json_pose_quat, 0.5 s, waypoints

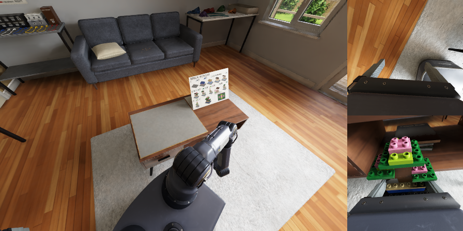R 91 -516 298, 78 -37 -50, -43 -90 0, 95. L 421 436 598, 0 0 -100, 0 -100 0, 110. Base. Head -49 50. Camera 22 -58 1242, 42 -48 -77, -75 -66 0
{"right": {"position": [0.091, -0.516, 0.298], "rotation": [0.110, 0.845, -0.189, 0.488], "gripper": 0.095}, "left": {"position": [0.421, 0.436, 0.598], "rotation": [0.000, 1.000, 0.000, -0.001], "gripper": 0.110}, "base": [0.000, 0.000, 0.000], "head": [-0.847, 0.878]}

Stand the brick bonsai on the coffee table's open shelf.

{"right": {"position": [0.181, -0.558, 0.294], "rotation": [0.110, 0.846, -0.189, 0.487], "gripper": 0.085}}
